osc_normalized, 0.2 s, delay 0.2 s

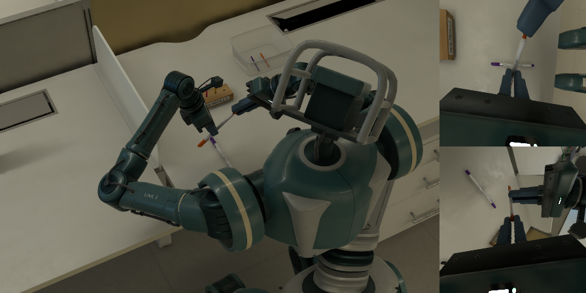R 403 -9 166, 43 62 -66, 14 67 73, 8. L 414 64 111, -9 -40 -91, -98 18 2, 8. Base. Camera -682 635 1466, 58 -31 -76, -47 -88 0

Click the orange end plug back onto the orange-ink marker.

[0.002, 0.013, -0.016, 0.000, 0.000, 0.000, 1.00, 0.000, 0.000, 0.000, 0.000, 0.000, 0.000, 1.00, 0.000, 0.000, 0.000]
